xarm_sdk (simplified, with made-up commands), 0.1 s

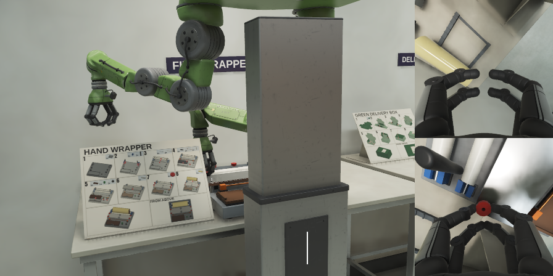R 340 134 112, 0 -1 -100, -89 -46 0, 20, tips 19 -18 145, 18 18 146, -18 5 145, -18 -5 145. L 497 492 311, 0 0 -100, -57 82 0, 14, tips 18 15 131, 18 -15 131, -18 -15 130, -18 15 131. Base. Camera -934 522 462, 94 -31 -15, -32 -95 -4
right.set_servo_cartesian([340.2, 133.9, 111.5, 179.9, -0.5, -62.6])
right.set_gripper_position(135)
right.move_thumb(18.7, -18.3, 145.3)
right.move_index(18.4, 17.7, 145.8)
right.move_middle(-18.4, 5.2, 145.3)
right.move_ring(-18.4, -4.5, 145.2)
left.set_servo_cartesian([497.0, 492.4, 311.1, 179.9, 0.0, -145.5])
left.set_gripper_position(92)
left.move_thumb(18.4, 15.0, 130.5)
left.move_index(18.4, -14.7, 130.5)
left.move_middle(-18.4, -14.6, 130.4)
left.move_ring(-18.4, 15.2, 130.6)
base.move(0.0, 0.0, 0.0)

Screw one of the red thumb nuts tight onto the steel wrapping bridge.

right.set_servo_cartesian([348.2, 136.3, 110.2, 179.8, -0.6, -88.9])
right.set_gripper_position(34)
right.move_thumb(18.6, 2.6, 136.4)
right.move_index(18.4, -13.2, 130.4)
right.move_middle(-18.4, -23.0, 126.6)
right.move_ring(-18.4, 24.2, 126.4)
left.set_servo_cartesian([497.4, 492.8, 310.9, 179.9, -0.1, -145.5])
left.move_thumb(18.4, 15.3, 130.5)
left.move_index(18.4, -14.5, 130.4)
left.move_middle(-18.4, -14.7, 130.3)
left.move_ring(-18.4, 15.3, 130.5)
base.move(0.1, 0.0, 0.0)
